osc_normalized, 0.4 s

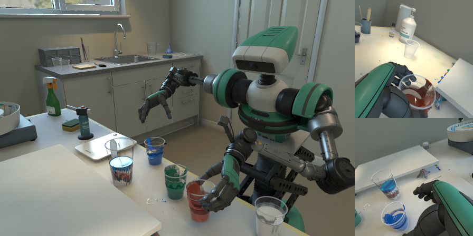R 554 -219 156, 38 67 -64, 87 -49 0, 92, tips 15 -7 124, 21 101 125, 4 100 125, -13 101 121, -27 99 105. L 732 202 103, 75 -37 -55, -48 -88 -6, 60, tips 16 -10 124, 21 -85 125, 4 -85 125, -13 -81 122, -28 -81 109. Camera 1169 606 535, -62 -70 -35, -75 66 0

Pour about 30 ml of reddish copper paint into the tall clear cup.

[0.000, 0.000, 0.000, 0.000, 0.000, 0.000, -0.92, 0.000, 0.000, 0.000, 0.000, 0.000, 0.000, 0.000, 0.000, 0.000, 0.000, 0.000, 0.000, 0.000, 0.000, 0.000, -0.033, 0.073, -0.156, -0.067, 0.010, 0.060, 0.05, 0.000, 0.000, 0.000, 0.000, 0.000, 0.000, 0.000, 0.000, 0.000, 0.000, 0.000, 0.000, 0.000, 0.000, 0.000]
